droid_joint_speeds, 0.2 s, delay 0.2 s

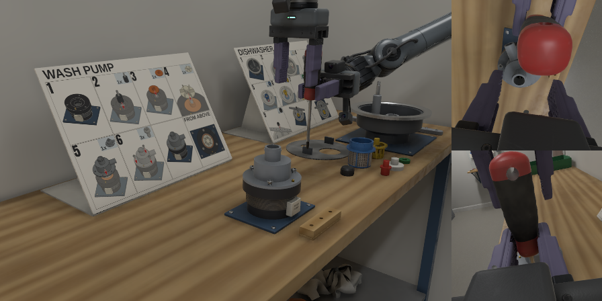R joints 54 62 -89 108 -4 42 53, 416 -86 218, 0 100 -6, 100 0 0, 27. L joints 113 5 -109 102 -69 19 96, 416 -23 252, 0 0 -100, -100 0 0, 55. Torso joints 586. Base. Camera -4 689 374, 61 -73 -31, -77 -64 0

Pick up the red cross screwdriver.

[0.00, -0.01, 0.00, 0.00, 0.00, 0.00, 0.00, 1.00, -0.03, -0.26, 0.03, -0.28, -0.03, 0.06, -0.01, 0.42, 0.000, 0.000, 0.000, 0.00]
